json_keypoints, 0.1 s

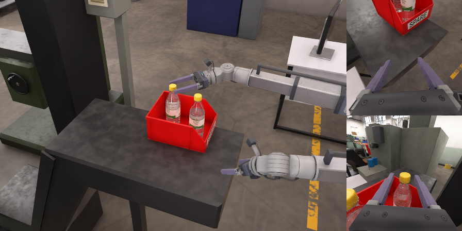R 737 -739 212, 98 -13 -14, -13 -99 0, 58. L 672 -355 78, 11 -70 -71, -99 -16 0, 76. Camera 1179 262 936, -31 -72 -63, -92 40 0
{"right": {"points": [619.6, -723.5, 228.7, 742.4, -700.5, 211.8, 732.3, -777.3, 211.5]}, "left": {"points": [658.5, -270.6, 162.7, 624.6, -362.1, 78.0, 718.9, -347.0, 77.8]}}

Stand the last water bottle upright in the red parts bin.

{"right": {"points": [589.8, -719.3, 229.9, 712.8, -696.3, 213.7, 702.6, -773.2, 213.5]}, "left": {"points": [658.3, -270.5, 162.5, 624.5, -362.0, 77.9, 718.8, -347.0, 77.8]}}
